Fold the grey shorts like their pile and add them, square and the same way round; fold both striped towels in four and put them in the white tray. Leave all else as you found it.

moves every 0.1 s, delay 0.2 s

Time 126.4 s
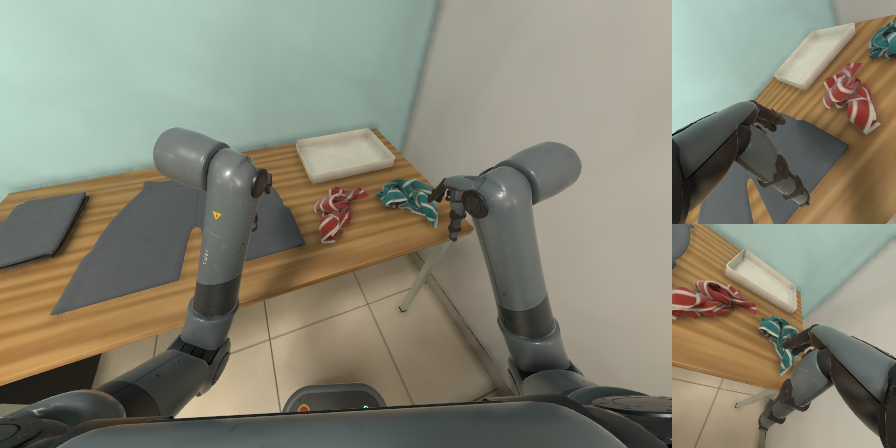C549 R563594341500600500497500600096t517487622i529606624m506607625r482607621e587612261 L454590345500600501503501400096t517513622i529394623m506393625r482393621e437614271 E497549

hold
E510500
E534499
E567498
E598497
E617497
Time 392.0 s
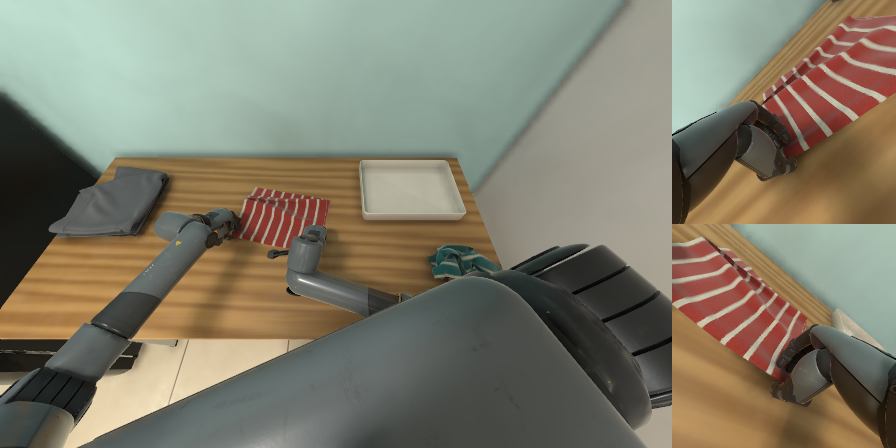C558 R481665334500600502513498599022t517526623i525564625m506566624r486566621e559620267 L412664349500600502477502403021t517471624i525434625m506435625r486436621e396599238 E478558

Rt500504500i499494499m500495500r500495500 Lt500496500i500505500m500505500r501506500
Rt500504500i499493499m500495500r500494500 Lt500495500i500505500m500505500
Rt500504500i499494500m500495500r500495500 Lt500495500i500505500m500505500r500505500
Rt500504500m500495500r500494500 Lt500495500i499505500m500505500r501506500
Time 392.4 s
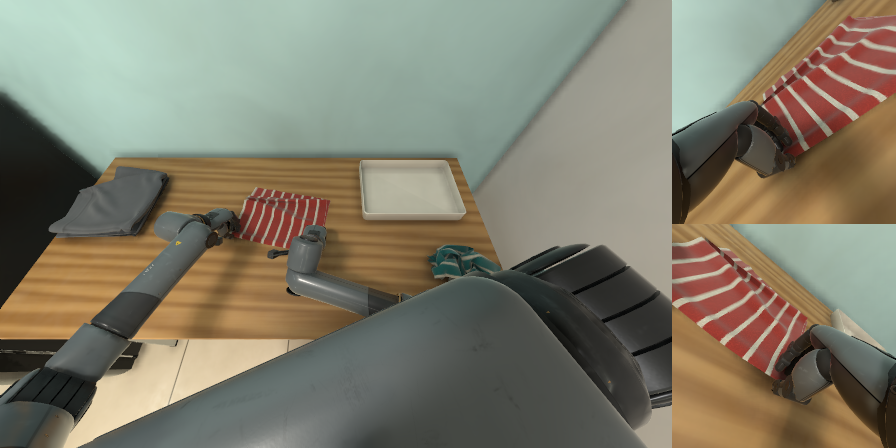C558 R481665334500600502513498599012t517530623i524557625m506560625r486560621e559620267 L412664349500600502477502403010t517467624i525440625m506441625r487443621e396599238 E478558

Rt500504500i500495500m500495500r501494500 Lt500495500i499506500m500505500
Rt500504500i500495499m500495500r501494500 Lt500494500i499506500m500505500r500505500
Rt500505500m500495500r501494500 Lt500493500i499507499m500506500
Rt500505500m500495500 Lt500492499i499507498m500506499
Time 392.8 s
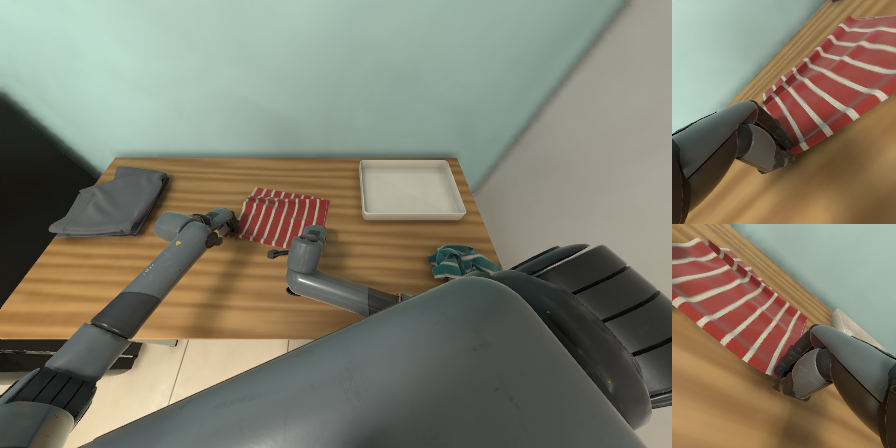C558 R481665334500600502513498599002t517535623i524551625m506554625r487553621e559620267 L412664349500600502477502403001t517463624i524445625m506446625r487449621e396599238 E478558

Rt500506500m500496500 Lt502480493i499513496m500507497
Rt500507499 Lt505464484i498522491m500511494r500501500
Rt500504499m500498499 Lt507454474i498528486m500514492
Rt502519493i499490496m500493496 Lm500514492
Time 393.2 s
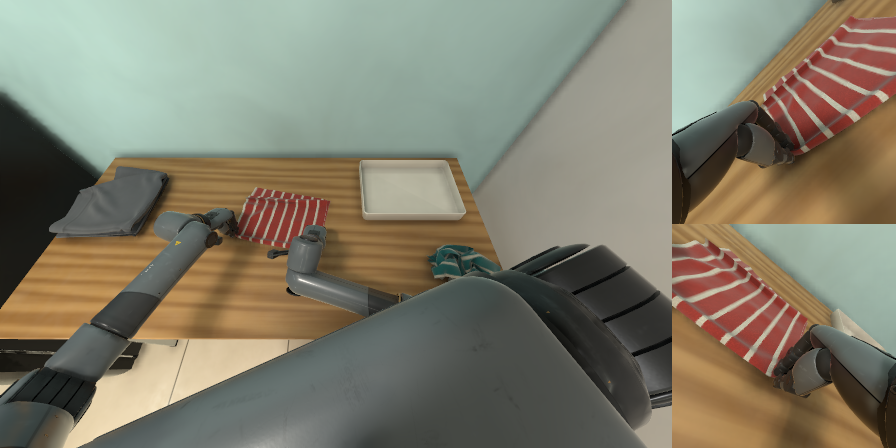C558 R481665334500600502513498599000t517536624i524550625m506550626r487548621e558620267 L412664349500600502477502403000t516462625i524447626m506449626r487452621e396599238 E478558

Rt504533484i498481491m500489493
Rt506542476i498475487m500486492
Rt506536478
Rt507534480
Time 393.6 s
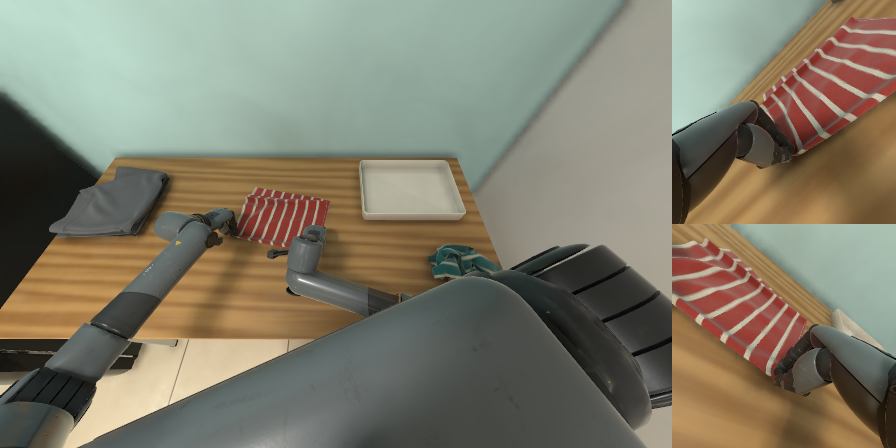C558 R481664334500600502513498599000t517543623i524548624m506547624r487547621e558620267 L412664349500600502477502403000t513459624i524452624m506450626r487453621e396599238 E478558

Rt507533480
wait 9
R501498501 L500498501
R501495502501501499500 L500495503501500500500
R501492504 L500492504
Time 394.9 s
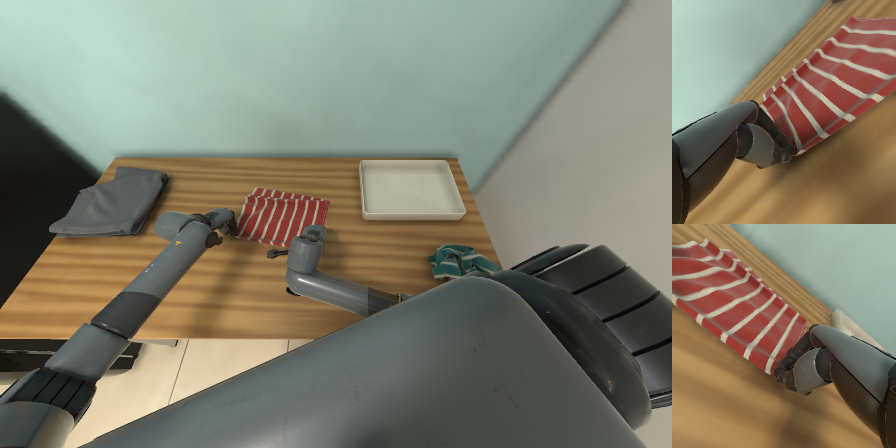C558 R481664334500600502513498599000t515546622i524549624m506547624r487547621e558620267 L412664349500600501477501403000t513459624i523454623m506449626r487453621e396599238 E478558

R500489504501501500500 L500492504501501499500
R500488504502501500500 L500489504502501499500
R500489504 L501488504t511462477i499517490m500518490
R500491504501500500500 L502490504501500500500
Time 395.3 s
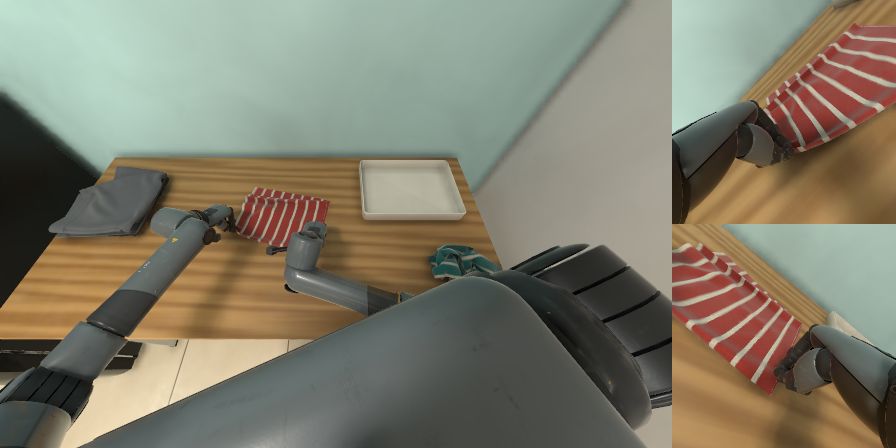C558 R482660336501600504515496599000t515545622i524549624m506547624r487547621e558620267 L412660351501600504476504403000t512454623i523458622m506446627r487453621e395598238 E478558

R500493503501500500500t502497501i500501500m500503500r500504500 L501492503
R500496502 L500496501501500500500
R500498500t502508497i500495497m500501499
Rt503521490i499486493m500496497 L500500500
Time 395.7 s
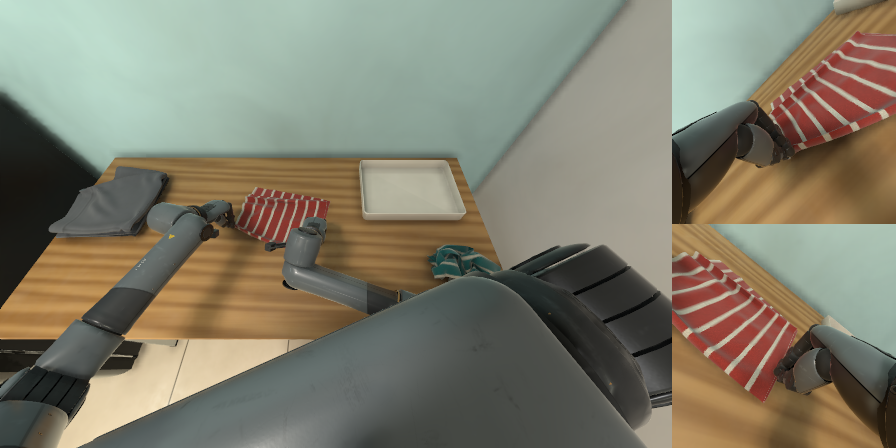C558 R482657337501600505515495599000t516544622i524551625m506548624r487549621e557620268 L412656352501600505476505403000t512454623i523458622m506446627r487453621e395597239 E478558

Rt503521489i499485493
Rt502512494i499490496m500497499
Rt501503498i500495498m500500499
Rt500495501i500499500m500502501
Rt500496500i500499500
Rt499496500i500499500m500502501
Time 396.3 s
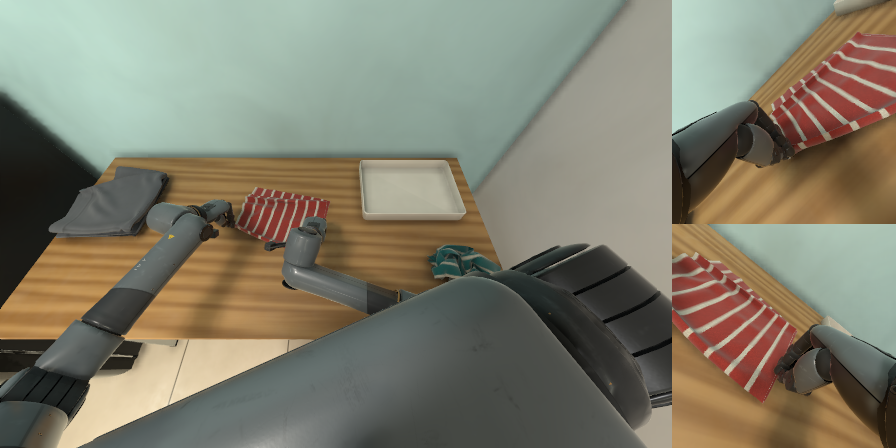C558 R482657337501600505515495599000t516546621i524552625m506550624r487551621e557620268 L412656352501600505476505403000t512454623i523458622m506446627r487453621e395597238 E478558

Ri500499500m500502501
hold
hold
R500500500500497500500t500498500i500502500m500503500r500503500
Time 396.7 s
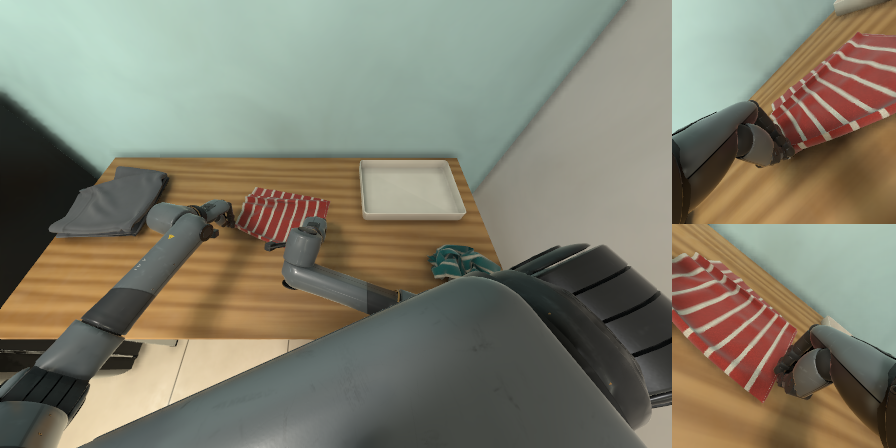C558 R482657337501600505515495599000t515541621i524552625m506552625r487551621e557620268 L412656352501600505476505403000t512454623i523458622m506446627r487453621e395597238 E478558

R500501499500493500500t500488502i501513502m500512502r499512501
R500501498500487500500t500476502i502524501m500523501r498523501
R499501498500484500500t501475501i502525500m500525500r498519500e520495508
R499501498500482500500m500516498r499511499
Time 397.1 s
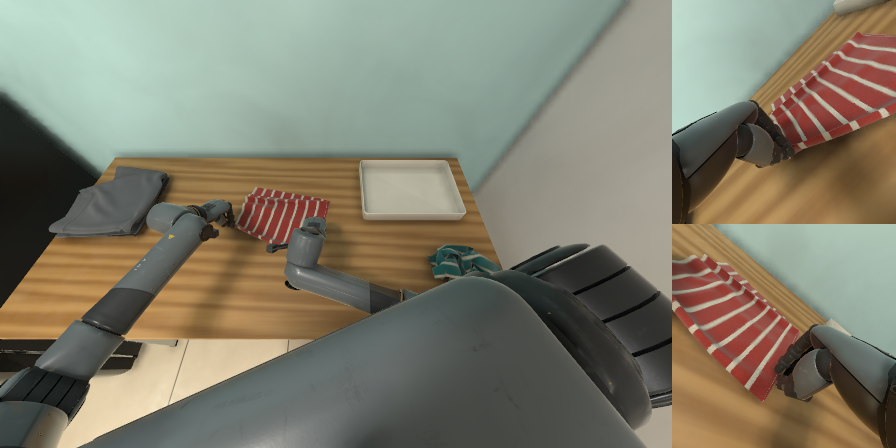C558 R482657337501600505507495600007t515535622i524559626m506559626r486558622e559620268 L413657352501600505476505403000t512454623i523458622m506446627r487453621e395597238 E478558

R499501498499482500500t501492500i501507499r499508499
R500502497499482500500
R499501498500481500500t500500501i500500499
R499501498500482500500
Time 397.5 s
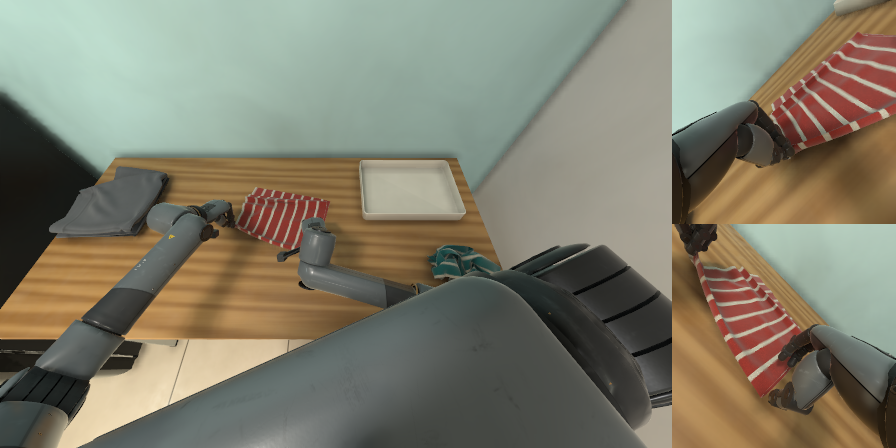C558 R481658336500600504480496598048t516514623i526579626m506579625r485575621e567617272 L412657352501600505476505403000t512454623i523458622m506446627r487453621e395597238 E478558

R499501498499482500500t501501500i500500499m500499500
R499501497499482500500t501501500i500499500
R500501497499482500500t501501500i500499500
R500501498499481501500
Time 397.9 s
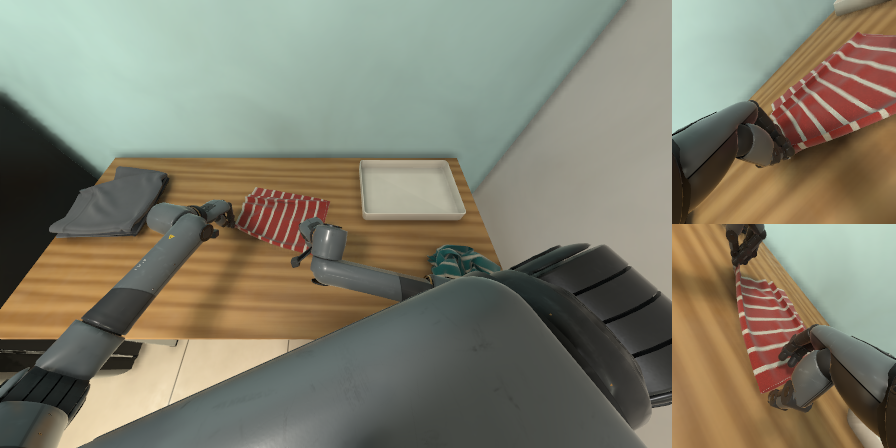C558 R481658335499600504453496588048t516515623i526579625m506579625r485578621e575614276 L412657352501600505476505403000t512454623i523458622m506446627r487453621e395597239 E478558

R499501498499482501500e515486519
R499502498500482500500
R499502498500482500500
R499501497499482500500
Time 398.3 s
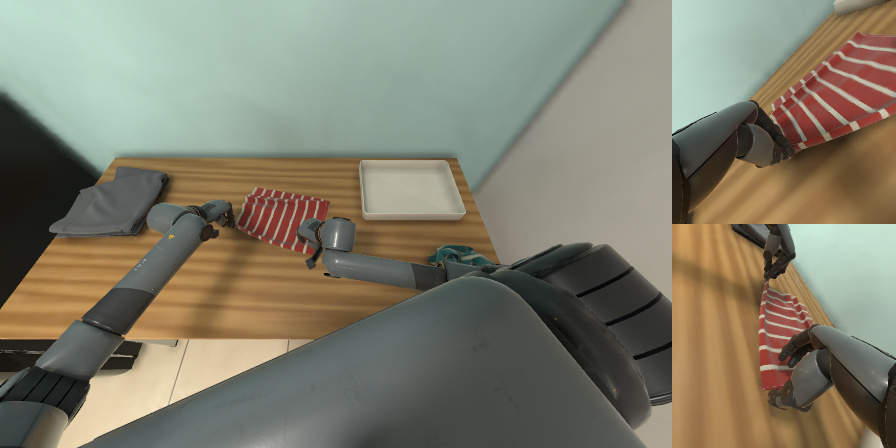C558 R480659334498600503430497571046t517515623i526578625m506578625r485578621e582609283 L412657352501600505476505403000t512454623i523458622m506446627r487453621e395597239 E478558

R500501498499481500500
R500501498499482500500
R499502498499483500500
R499501499500487500500
